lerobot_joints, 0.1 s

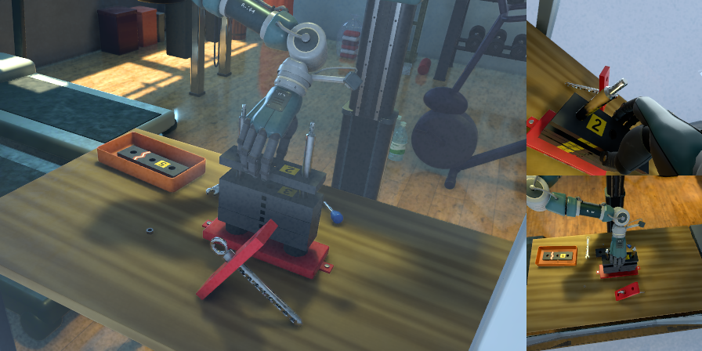R joints 72 35 -108 115 25 -79 98, 478 -52 983, 0 -8 -100, 100 -6 0, 49, tips 15 15 124, 21 78 126, 4 81 126, -12 82 122, -28 75 109. Torso joints 884. Base. Camera 1184 241 1395, -80 -35 -49, -44 90 7
{"j1.pos": 71.8, "j2.pos": 34.7, "j3.pos": -107.8, "j4.pos": 114.7, "j5.pos": 25.3, "j6.pos": -79.4, "j7.pos": 98.4, "grip.pos": 51, "thumb_x.pos": 14.7, "thumb_y.pos": 15.2, "thumb_z.pos": 124.3, "index_x.pos": 20.7, "index_y.pos": 77.6, "index_z.pos": 125.7, "middle_x.pos": 3.9, "middle_y.pos": 80.7, "middle_z.pos": 125.7, "ring_x.pos": -12.1, "ring_y.pos": 82.1, "ring_z.pos": 121.7, "little_x.pos": -27.6, "little_y.pos": 75.1, "little_z.pos": 109.4, "t1.pos": 884.0, "forward.pos": 0.0, "left.pos": 0.0, "turn_left.pos": 0.0}

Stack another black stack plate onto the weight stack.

{"j1.pos": 69.9, "j2.pos": 34.1, "j3.pos": -108.8, "j4.pos": 112.5, "j5.pos": 23.0, "j6.pos": -77.5, "j7.pos": 99.3, "grip.pos": 35, "thumb_x.pos": 14.8, "thumb_y.pos": 47.3, "thumb_z.pos": 115.5, "index_x.pos": 20.0, "index_y.pos": 59.4, "index_z.pos": 121.5, "middle_x.pos": 4.2, "middle_y.pos": 69.7, "middle_z.pos": 123.4, "ring_x.pos": -12.4, "ring_y.pos": 78.4, "ring_z.pos": 120.8, "little_x.pos": -27.5, "little_y.pos": 75.5, "little_z.pos": 109.4, "t1.pos": 884.8, "forward.pos": 0.0, "left.pos": 0.0, "turn_left.pos": 0.0}
